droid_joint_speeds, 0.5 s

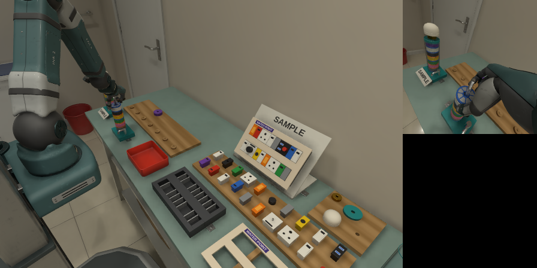R joints -41 26 129 -18 35, 426 357 171, -9 38 -92, 97 23 0, 36, tips 15 12 124, 15 81 126, 6 44 74. Torso joints 691. Base. Camera -14 -659 718, 58 58 -58, 70 -71 -1

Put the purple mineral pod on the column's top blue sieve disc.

[0.15, -0.06, -0.07, 0.13, -0.01, 0.61, 0.000, -0.002, 0.000, -0.001, 0.004, 0.000, 0.000, 0.000, 0.000, 0.000, 0.000, 0.000, 0.000]
